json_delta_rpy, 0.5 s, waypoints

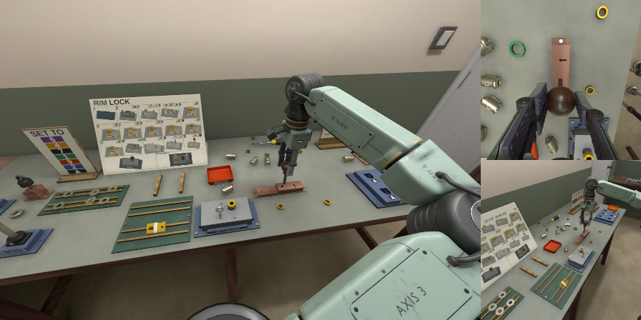R 650 -239 122, 0 0 -100, -100 0 0, 39. Base. Camera 241 -14 489, 78 -13 -61, -16 -99 0

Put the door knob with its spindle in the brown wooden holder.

{"arm": {"position": {"x": -0.2, "y": 1.0, "z": -4.7}, "rotation": {"roll": -0.1, "pitch": -0.2, "yaw": 0.0}, "grip": 0.16}, "base": {"forward": 0.0, "left": -0.1, "turn_left": 0.0}}
